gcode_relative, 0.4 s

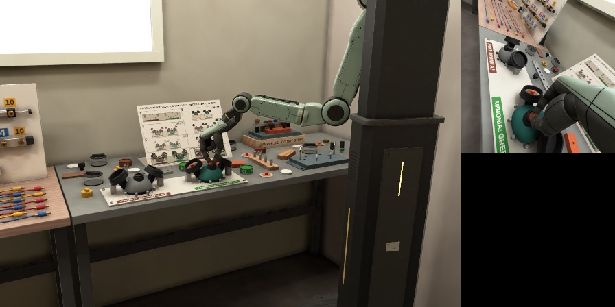R 303 520 90, 0 -1 -100, 50 86 0, 0, tips 19 44 148, 22 68 150, 8 54 75, -14 51 67. Base. Camera -1286 729 568, 95 -17 -27, -18 -98 0

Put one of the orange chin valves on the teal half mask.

G91 G1 X0.0 Y0.8 Z-2.7 A0.2 B-0.1 C0.0 S0.1
